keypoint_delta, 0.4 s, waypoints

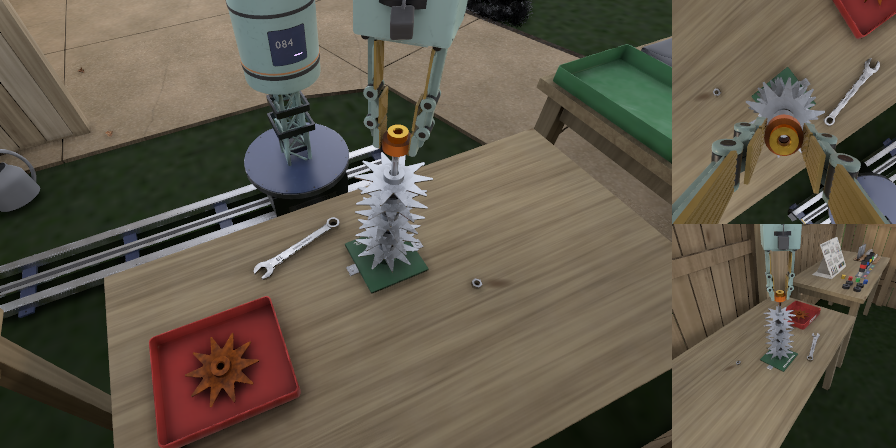R 79 391 483, 0 100 0, -92 0 39, 44. Camera 741, -3 79 62, 100 4 0

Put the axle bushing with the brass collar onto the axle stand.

R501526500490500503508500495
